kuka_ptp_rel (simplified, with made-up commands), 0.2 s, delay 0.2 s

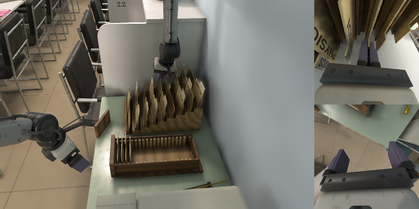R joints 56 17 -126 100 30 -39 30, 275 11 197, 2 39 -92, 100 -5 0, 94. L joints 22 76 -99 87 70 -35 -15, 90 571 164, -34 7 -94, -62 -77 17, 3. Torso joints 682. Base. Camera 800 -163 780, -56 56 -61, 70 71 1

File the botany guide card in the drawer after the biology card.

L: PTP_REL {A1 1.39, A2 5.70, A3 1.38, A4 7.72, A5 -1.49, A6 -3.35, A7 1.37}
L: GRIP(0.0)
